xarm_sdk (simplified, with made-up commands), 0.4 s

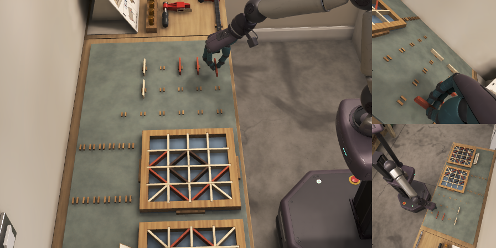R 538 -223 72, 4 -1 -100, 99 10 4, 1, tips 15 39 124, 23 55 125, 6 55 125, -10 40 59, -21 39 54. Base. Camera 658 1020 1254, -1 -64 -77, -100 3 -2
arm.set_servo_cartesian([538.4, -223.2, 72.2, 177.5, 1.0, 95.4])
arm.set_gripper_position(9)
arm.move_thumb(15.2, 39.1, 123.9)
arm.move_index(23.2, 55.5, 125.3)
arm.move_middle(6.1, 54.8, 124.8)
arm.move_ring(-9.6, 40.3, 58.7)
arm.move_little(-21.2, 39.4, 53.8)
base.move(0.0, 0.0, 0.0)

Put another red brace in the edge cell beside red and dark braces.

arm.set_servo_cartesian([543.3, -110.8, 71.9, 177.2, 2.7, 107.9])
arm.set_gripper_position(0)
arm.move_thumb(16.1, 54.1, 117.9)
arm.move_index(21.6, 47.4, 121.9)
arm.move_middle(5.5, 47.2, 120.9)
arm.move_ring(-9.6, 40.8, 57.6)
arm.move_little(-21.2, 40.6, 51.7)
base.move(0.1, 0.1, 0.0)
